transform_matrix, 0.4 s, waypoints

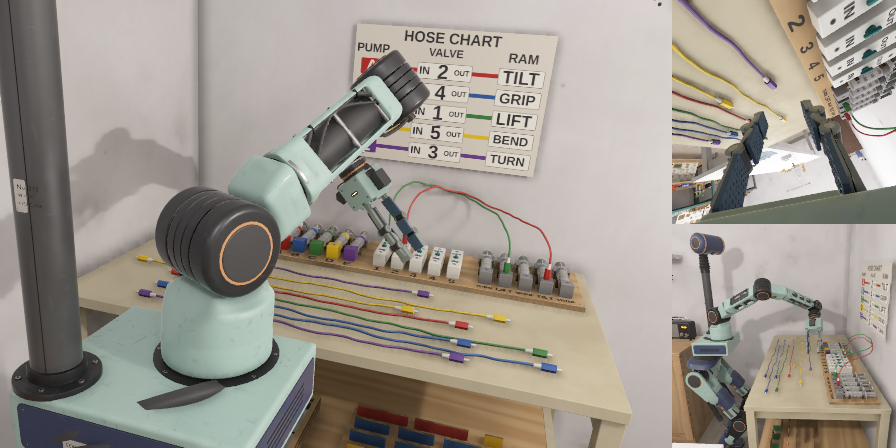R 593 -148 902, -7 -68 -73, 96 -24 14, 49. Camera -521 -281 1295, 92 24 -31, 28 -96 7
matrix: 0.275 0.959 -0.066 0.593 0.687 -0.244 -0.685 -0.148 -0.673 0.143 -0.726 0.902; gripper: 0.049

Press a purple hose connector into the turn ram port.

matrix: 0.021 0.998 -0.059 0.580 0.579 -0.061 -0.813 -0.163 -0.815 -0.017 -0.579 0.853
